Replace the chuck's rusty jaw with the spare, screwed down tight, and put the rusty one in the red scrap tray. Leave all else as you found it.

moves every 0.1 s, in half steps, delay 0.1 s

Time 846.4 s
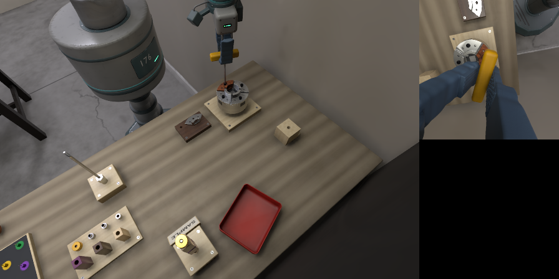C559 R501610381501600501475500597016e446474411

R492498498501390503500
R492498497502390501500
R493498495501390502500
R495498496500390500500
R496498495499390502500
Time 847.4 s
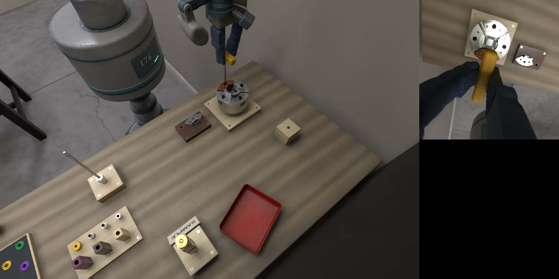C559 R500610378499600500421499438016e446474410

R497488503500500500500
R496488504500520500500
R497492503500538500500
R497496503500568500500
R497498508500594500500
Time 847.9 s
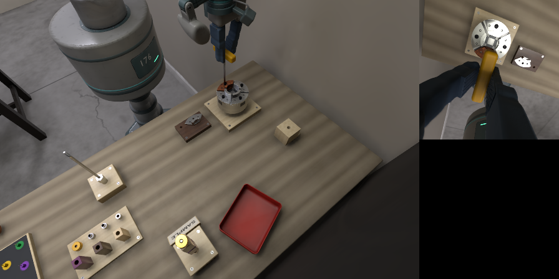C559 R500608378499600500419499441016e445473411

R497498510500606500500
R499496510500610500500
R499496508500610500500
R501498508502610500500
R503498508502610499500
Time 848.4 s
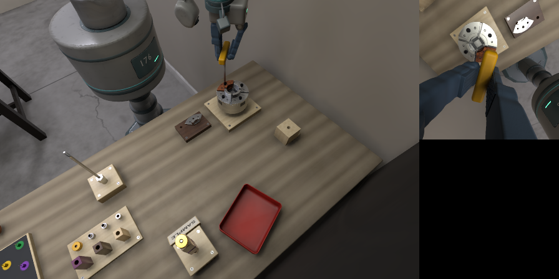C559 R500608380499600501405499532016e445473412

R504498507500608500500
R505498506500608500500
R506498505500610500500
R505496502501610498500
R506496501500610498500
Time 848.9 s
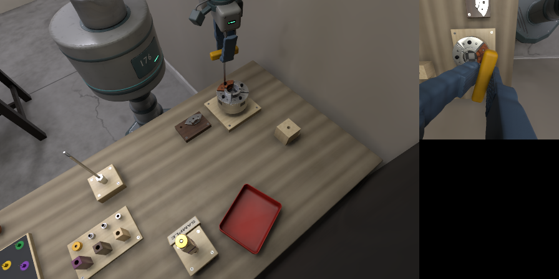C559 R501608381500600501479499598016e446473412

R506498498500610500500
R505498497500610500500
R505498496500610500500
R502498496499610498500
R501498493500608500500
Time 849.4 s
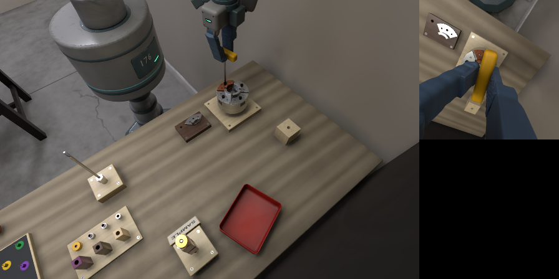C559 R503608380501600500573499568016e446474412

R500498493501608498500
R498498493501610498500
R497496494500610500500
R496496494500610500500
R495498495500610500500
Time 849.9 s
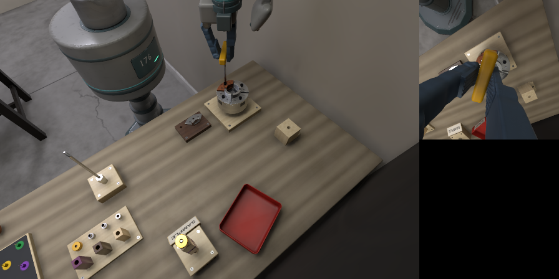C559 R504608378501600499596499473016e447474411

R494498497500610500500
R492498496500606500500
R492498497500584500500
R494498499500558500500
R497500501500532500500
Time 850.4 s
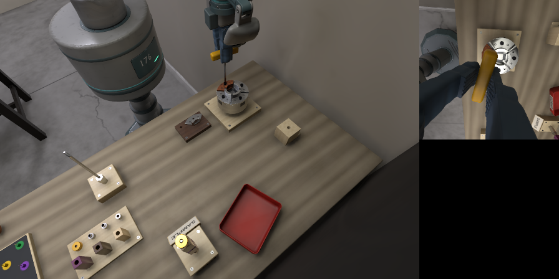C559 R502608377500600499533499406016e446474410

R498502501
R498504500
R498506500
hold
hold
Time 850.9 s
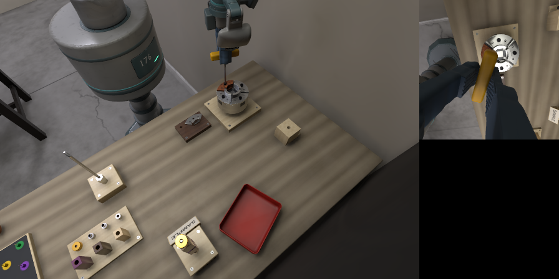C559 R502610377500600499520499402016e447474410

R500498502500480500500
R502498502500454500500
R503498505500426500500
R504498506500404500500
R505498507500392500500
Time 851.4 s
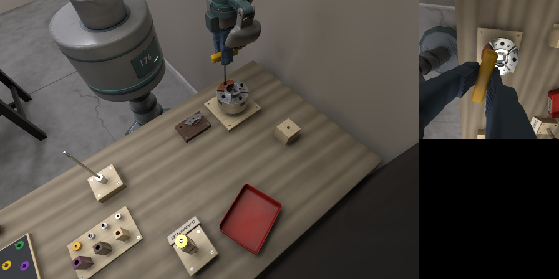C559 R503610377500600499550499413016e448475410

R503498508500390500500
R502498509502390499500
R501498511502392499500
R498498511500392500500
R496498512500390500500
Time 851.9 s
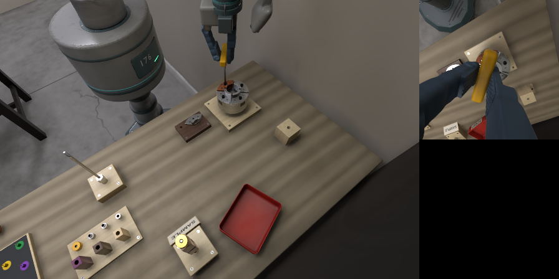C559 R504610378501600499600499497016e448474411

R494498509502390500500
R494498509504390501500
R493498507502390501500
R491498508501390501500
R490498506501390502500
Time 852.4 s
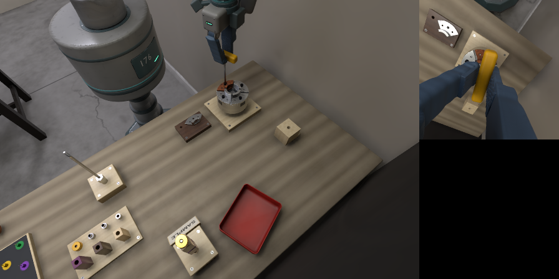C559 R503610380501600499554500584016e447474412

R491498504503392501500
R490498502502392502500
R490498502500390502500
R490498499500390502500
R492498498501390503500
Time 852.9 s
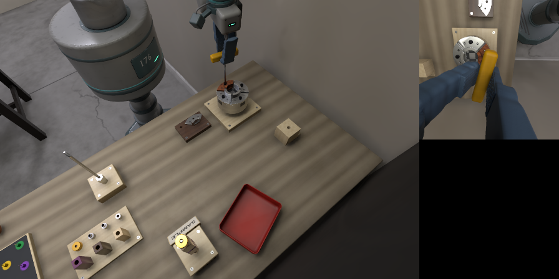C559 R501610380501600501456500590016e446473412

R492498497500390503500
R493498495500390503500
R495498496500390500500
R496498495501390502500
R498498494500390502500
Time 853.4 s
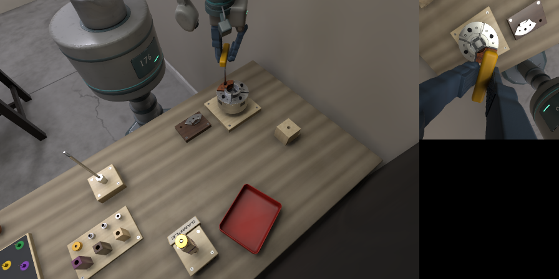C559 R500610379500600501400500508016e446473411

R499498496500394502500
R499498497500416500500
R499496497500442500500
R498492499
R499488501500500503500
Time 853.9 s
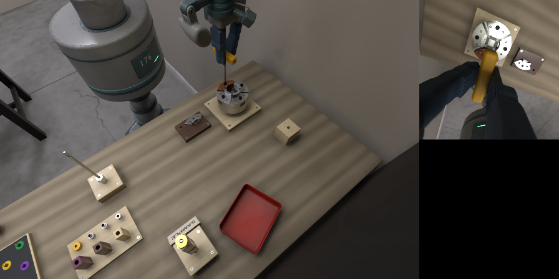C559 R500610377500600500427500431016e446474410

R497488503499520501500
R497492503500538500500
R496496505500568500500
R497498508500596500500
R497498510500606500500
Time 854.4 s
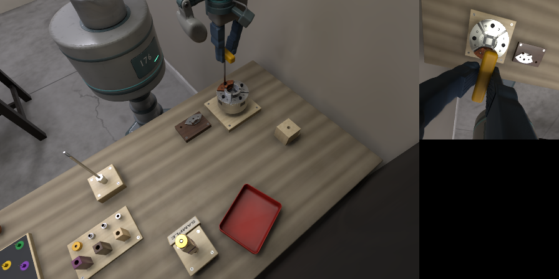C559 R500608378499600500411499454016e445473411

R497498510501608498500
R499496508500610498500
R501496508500610500500
R503498509502610499500
R505498509502610499500
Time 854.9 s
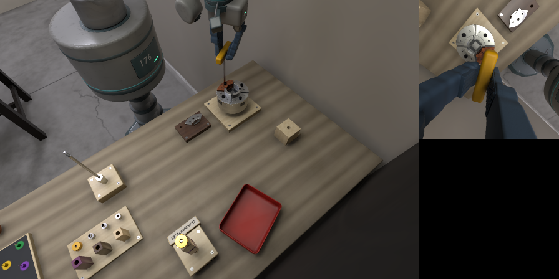C559 R500608380499600501414499551016e445473412

R505498506500608500500
R505498503500608500500
R505498502501610498500
R506496499500610498500
R506496498500610500500
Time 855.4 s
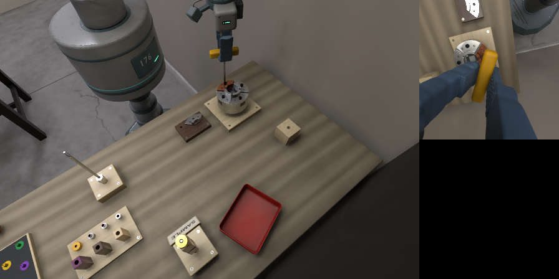C559 R502608381501600501499499600016e445473412

R506498499502610500500
R505498496502610499500
R503498493500610500500
R501498493500610500500
R501498494498608499500
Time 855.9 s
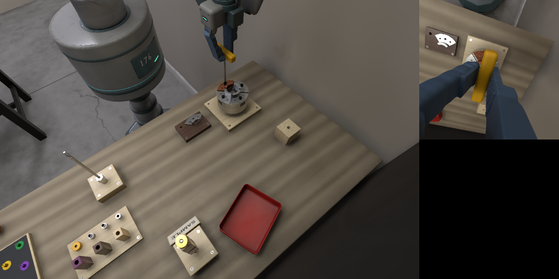C559 R504608380501600500586499552016e446474412

R500498494498608499500
R497498494500610500500
R496498494500610500500
R494496493499610498500
R493496495499610498500
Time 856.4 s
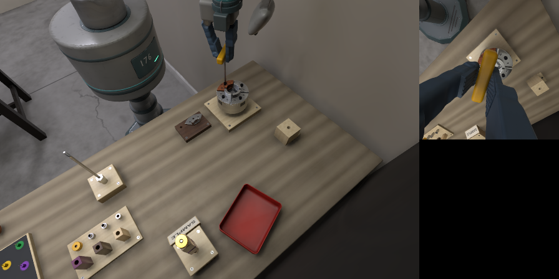C559 R504608378500600499589500454016e447474411

R492498496500606500500
R493498499500584500500
R496498500500558500500
R496500501500532500500
R498502501
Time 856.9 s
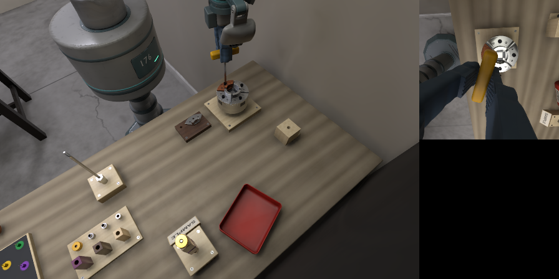C559 R502608377500600499524499403016e446474411

R498504502
R498506502
R498504502
hold
hold
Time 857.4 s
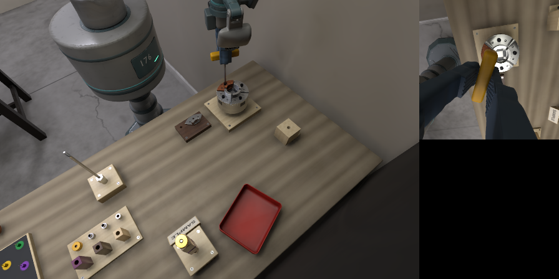C559 R502610377499600499520499402016e447474410

R500498502500480500500
R502498502500456500500
R503498503500426500500
R504498506500402500500
R505498507500392500500
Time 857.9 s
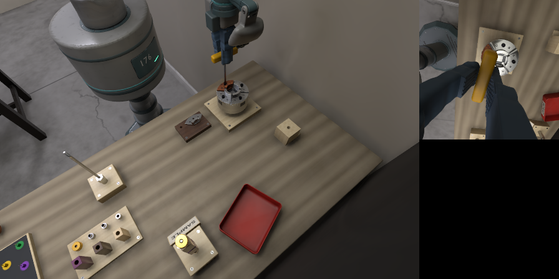C559 R503610377500600499558499418016e447474410

R503498508500390500500
R502498509502390499500
R500498509502392499500
R498498511502392500500
R498498510502390500500
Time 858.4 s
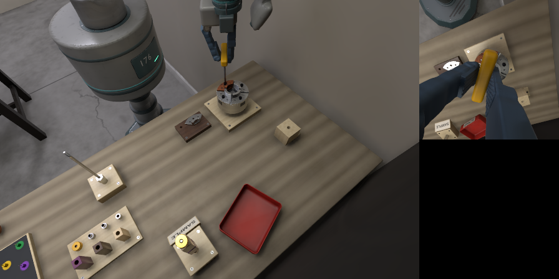C559 R504610379501600499600499507016e447474411

R496498511502390500500
R494498510502390501500
R492498509502390501500
R491498508501392501500
R490498506501392502500
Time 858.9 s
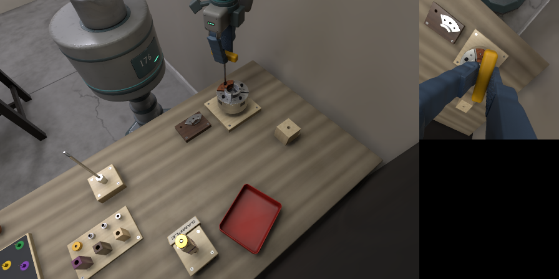C559 R503610380501600499545500589016e447474412

R489498504503390501500
R490498502502390502500
R490498502502390502500
R490498499501390502500
R490498497501390503500
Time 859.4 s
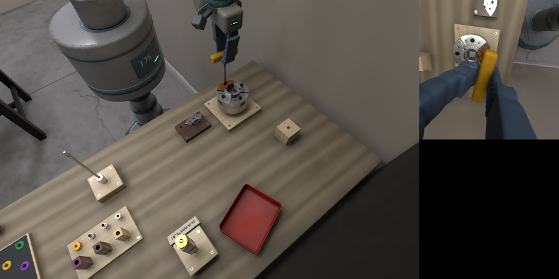C559 R501609380501600501446500584016e446473412

R492498497499390502500
R492498496498392501500
R495498496499392503500
R496498495501390502500
R498498494500390502500
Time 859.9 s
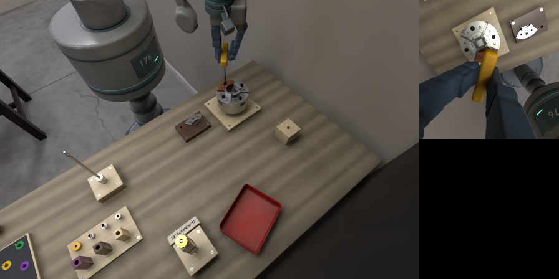C559 R500609379499600500400499498016e445473411

R499498494500394502500
R499498496499416502500
R499498497500442500500
R497492500
R497488503499500501500
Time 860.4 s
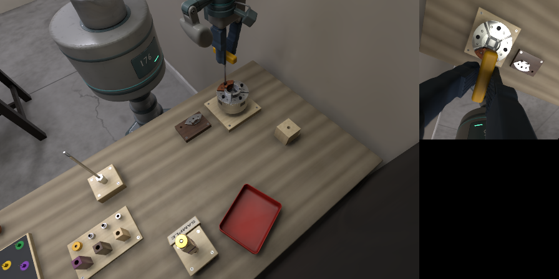C559 R500609377500600500429500429016e446474410

R497488503499520501500
R499492501500538500500
R497496503501568498500
R497498508500596500500
R497498510500608500500
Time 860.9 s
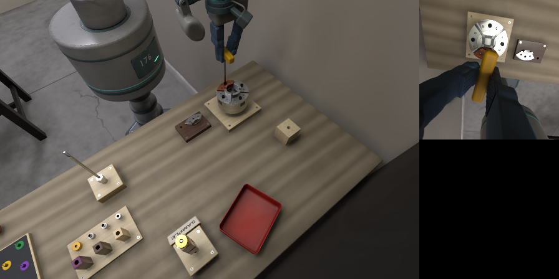C559 R500608378499600500407499462016e445473411

R497496510500608500500
R499496510502608500500
R501498510502610500500
R503498508500610500500
R504498507500610500500
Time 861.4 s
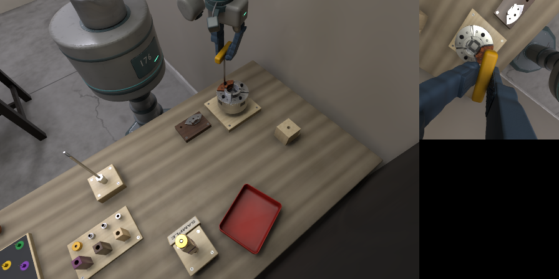C559 R500608380499600501420499560016e445473412

R505498506501610499500
R507498505501608498500
R506498501500608500500
R506496499500610500500
R506496498500610498500
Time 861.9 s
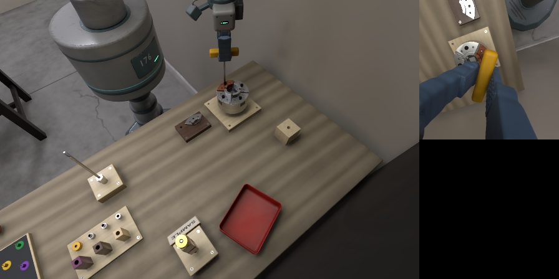C559 R502608381500600501509499600016e445473412

R506498499500610498500
R503498497500610500500
R504498495500610500500
R503498494500610500500
R500498493500610500500
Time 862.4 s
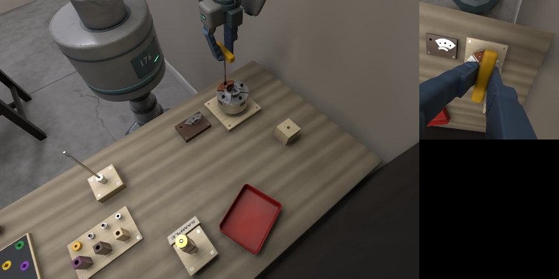C559 R504608380501600500590499543016e446473412

R498498493500610500500
R497498494500610498500
R496496494500610498500
R494496493500608500500
R493498495500608500500
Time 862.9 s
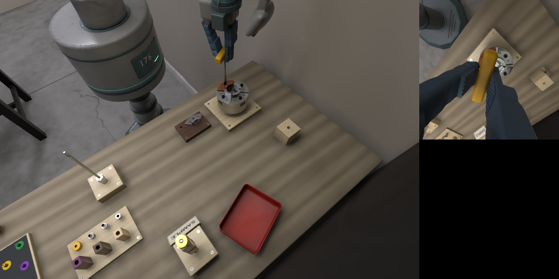C559 R503608378501600499583499444016e446474411

R492498496500606500500
R493498499500586500500
R496498500500558500500
R496500501500530500500
R498502501
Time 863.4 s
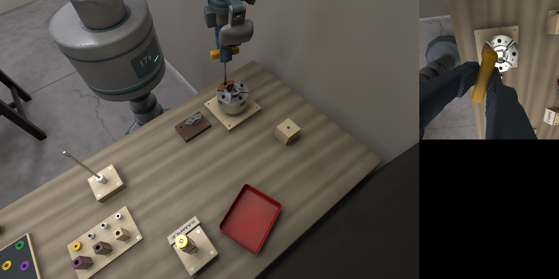C559 R502608377500600499522499402016e446474411

R498504502500502500500
R498506502
R498504502
hold
hold
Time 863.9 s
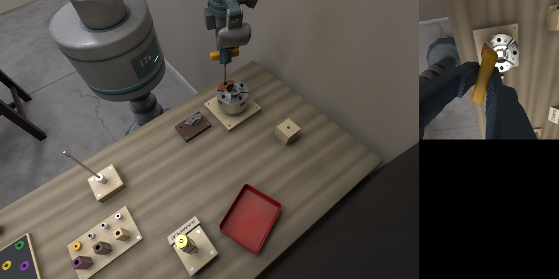C559 R502609377500600499520499402016e447474410

R500498502500480500500
R502498502500454500500
R503498503500424500500
R504498506500402500500
R505498507500390500500
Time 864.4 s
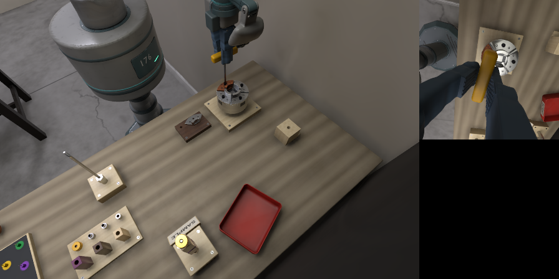C559 R503609377500600499558499419016e447474410

R503498508500388500500
R503498510500388500500
R500498511502388499500
R498498511502388500500
R496498510502390500500
